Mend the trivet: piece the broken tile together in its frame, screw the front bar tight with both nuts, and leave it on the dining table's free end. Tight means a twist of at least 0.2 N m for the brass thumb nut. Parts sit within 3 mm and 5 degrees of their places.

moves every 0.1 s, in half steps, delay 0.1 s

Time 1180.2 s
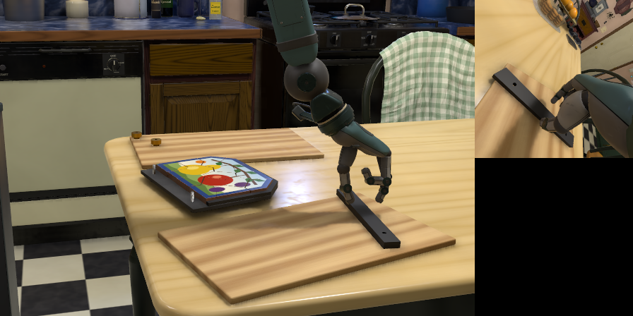C517 R563601521502599483599500514025t515519624i515574625m506544574e501467525

hold
hold
R500504496t500503500i500498500
R499510494t501510499i501492499m500500498
R501522494498500500500t500505500i500497500m500500499
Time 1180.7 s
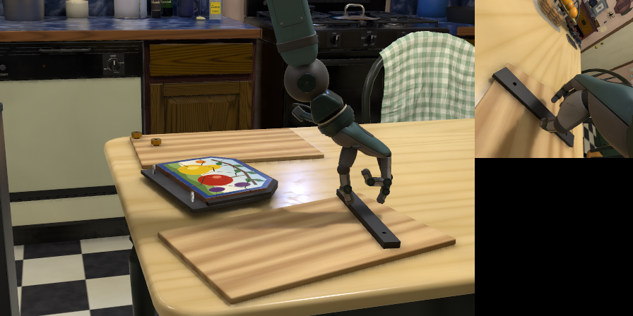C517 R563602521502599483599500513021t515522624i516572625m506544574e501468525

R501530494t501510499i501491499m500500497
R500528496t500501500i500500501m500500501
R500516498t499496501i499503501
R500508500t499494501
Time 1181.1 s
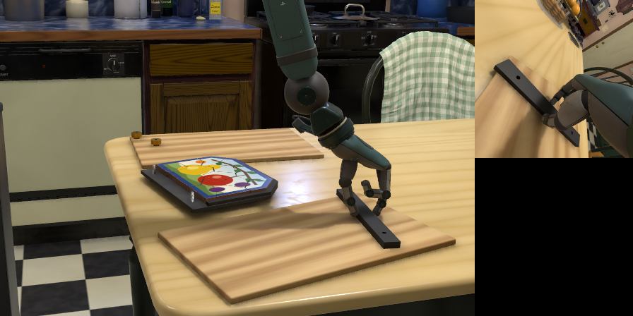C517 R563607520502598482599500514016t515525624i516570625m506544573e500473525

hold
hold
Rt500507500i500495500
Rt500507500
Rt500507500i500494500
